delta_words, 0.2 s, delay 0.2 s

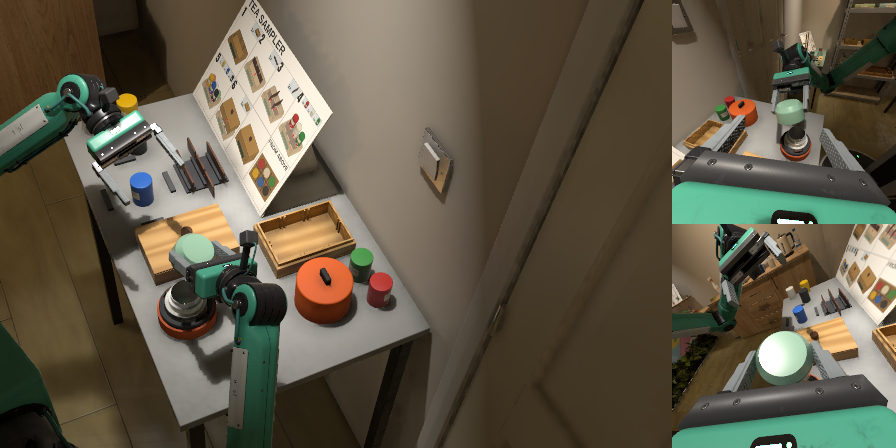R -144 1230 910, -59 35 73, 81 28 52, 77. L -232 1157 1016, 67 35 -66, -74 17 -65, 110. Camera 1418, 7 78 63, 100 -9 0

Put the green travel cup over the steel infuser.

R left 16 down 33 near 10 tipnear 3 ccw 2 tipright 16 close 10 L left 23 up 8 near 8 tipaway 4 cw 2 tipleft 14
